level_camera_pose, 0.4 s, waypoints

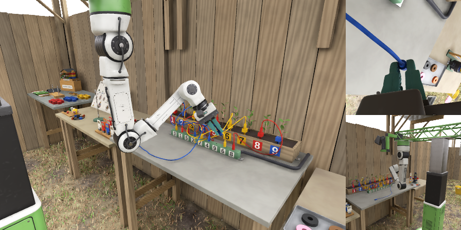R 196 352 858, 58 81 -9, 81 -58 1, 11. Base. Camera 538, 0 30 95, 100 2 0
R549588464558581491581442501011 B500500500

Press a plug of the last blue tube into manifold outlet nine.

R547589488552583521578465448000
